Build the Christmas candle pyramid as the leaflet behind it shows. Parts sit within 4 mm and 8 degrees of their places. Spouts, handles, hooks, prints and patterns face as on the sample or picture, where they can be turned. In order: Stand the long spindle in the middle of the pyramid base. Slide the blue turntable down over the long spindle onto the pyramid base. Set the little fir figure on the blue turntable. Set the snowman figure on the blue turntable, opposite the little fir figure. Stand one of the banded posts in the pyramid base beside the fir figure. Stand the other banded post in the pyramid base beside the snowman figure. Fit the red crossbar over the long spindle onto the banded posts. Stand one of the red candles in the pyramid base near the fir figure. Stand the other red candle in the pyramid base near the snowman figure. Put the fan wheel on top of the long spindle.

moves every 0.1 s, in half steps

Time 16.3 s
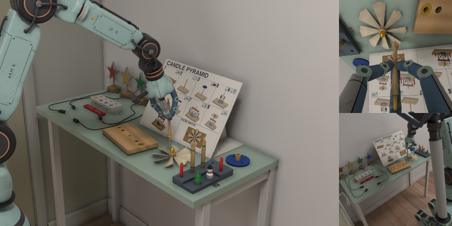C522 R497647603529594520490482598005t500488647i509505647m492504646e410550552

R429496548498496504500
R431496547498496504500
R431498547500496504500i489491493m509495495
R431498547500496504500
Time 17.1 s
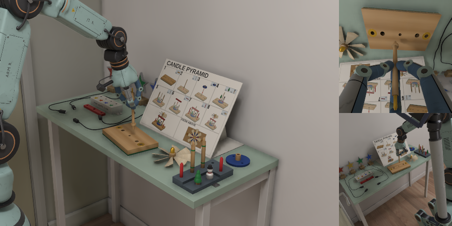C522 R467647623523595520486483598005t500488647i509505647m492504646e402547551

R481524514500498502500
R494520505
R500512500
hold
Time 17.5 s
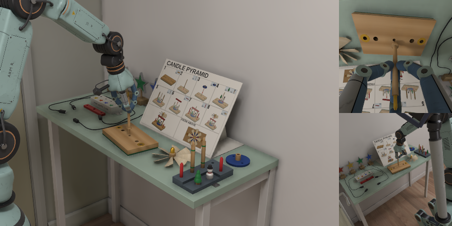C522 R464651625522595520485483597005t500488647i509505647m492504646e403548552

R500502500
hold
hold
Rt501510495m508495496
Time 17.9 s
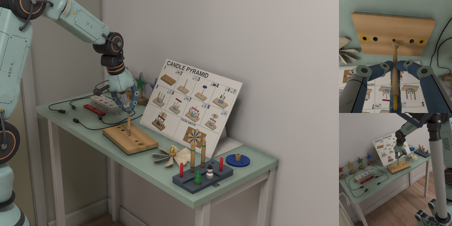C522 R464651625522595520485483597005t500488647i509505647m492504646e403548553

R500502500
R502504500498500500500
R502508500496500500500
R502512502496500500500
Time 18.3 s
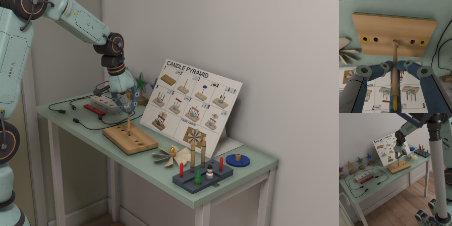C522 R464652625522596519485484598005t500488647i509505647m492504647e404548553

R502512502
R502510500
R500510498
hold
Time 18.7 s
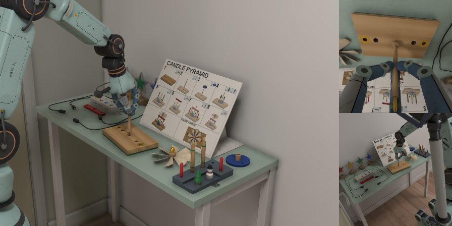C522 R465654625522596518485485598004t500489646i509505647m492505647e405549554

hold
R500504500
R500500500
R500498500502500498500
R498498498503500494500
